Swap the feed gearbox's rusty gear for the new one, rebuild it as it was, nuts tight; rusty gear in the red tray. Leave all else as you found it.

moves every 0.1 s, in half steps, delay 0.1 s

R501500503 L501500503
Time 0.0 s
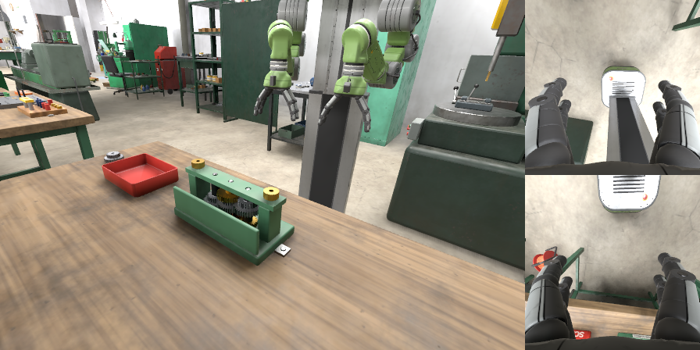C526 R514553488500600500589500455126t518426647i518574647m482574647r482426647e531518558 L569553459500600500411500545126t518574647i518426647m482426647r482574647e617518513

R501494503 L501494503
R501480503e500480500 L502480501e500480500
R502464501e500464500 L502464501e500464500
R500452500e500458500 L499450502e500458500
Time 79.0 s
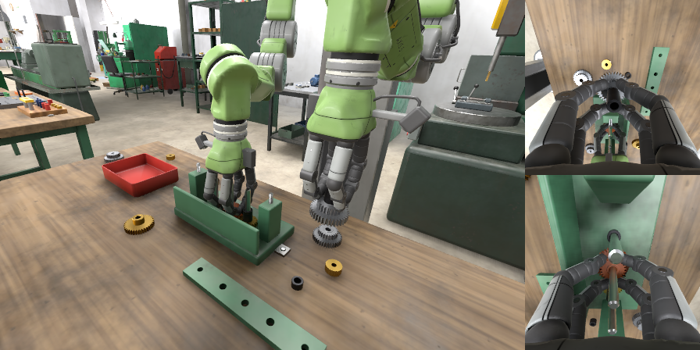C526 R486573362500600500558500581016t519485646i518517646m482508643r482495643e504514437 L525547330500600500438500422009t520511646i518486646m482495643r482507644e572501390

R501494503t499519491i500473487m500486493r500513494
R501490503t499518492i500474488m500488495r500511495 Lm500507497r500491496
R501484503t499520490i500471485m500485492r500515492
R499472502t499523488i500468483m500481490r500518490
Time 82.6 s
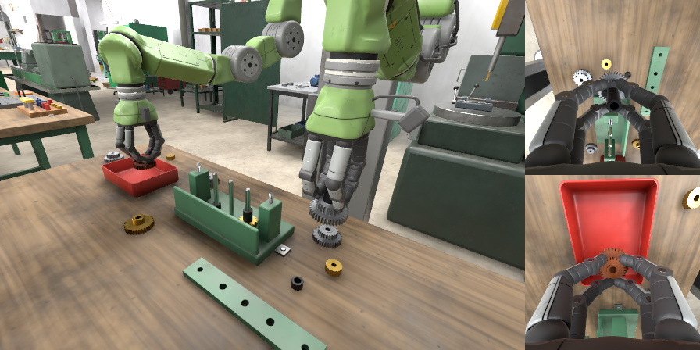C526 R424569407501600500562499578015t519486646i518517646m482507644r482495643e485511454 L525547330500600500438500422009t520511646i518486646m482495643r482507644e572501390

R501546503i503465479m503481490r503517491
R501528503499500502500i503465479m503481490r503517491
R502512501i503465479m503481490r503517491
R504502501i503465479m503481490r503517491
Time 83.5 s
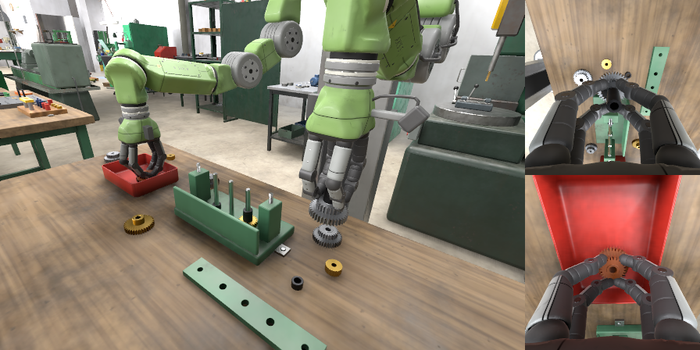C526 R424577407500600500562500578015t519486646i518517646m482507644r482495643e486514454 L525547330500600500438500422009t520511646i518486646m482495643r482507644e572501390

Ri503464479m503482491r503516492
Ri503464479m503482491r503516492
R501502503t498523487i503467481m503483491r503515492
R501504503500498500500t499511495i501484493m501492496r501507497
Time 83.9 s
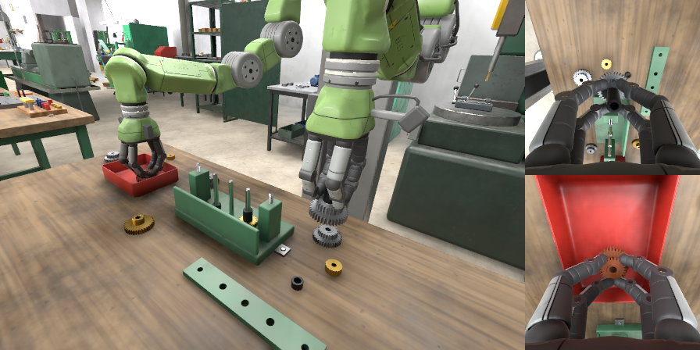C526 R424577407500600500562500578015t519486646i518517646m482507644r482495644e486514454 L525547330500600500438500422009t520511646i518486646m482495643r482507644e572501390

R501504503500496500500t500499500i500500501m500500499r500500501
R502500501500496500500t500499500i500501500m500501500r500499500
R504500501500494500500t500499500i500501500m500501500r500498500
R503500503t500499500i500501500m500502500r500498500
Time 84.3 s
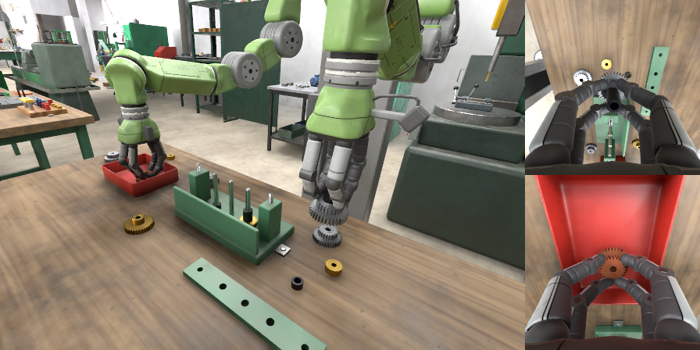C526 R424577407500600500560500580020t520483646i518519646m482509644r482494644e485514454 L525547330500600500438500422009t520511646i518486646m482495643r482507644e572501390

R501498503t499497500i500503500m500504500r500496500
R501496503t499494500i500505500m500511501r500486501
R501492503t499494500i500506500m500512502r500482502
R501472503i500502500m500508502r500485502
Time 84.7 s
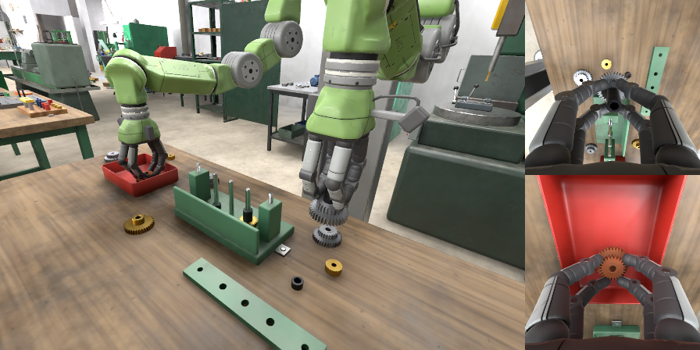C526 R424577407500600500559500581030t519477646i518524646m482518645r482483645e486514454 L525547330500600500438500422009t520511646i518486646m482495643r482507644e572501390

R501448503t500501500i500499500r500495501
R495436507i500497500r500500501
R485436518
R464452537500502500500
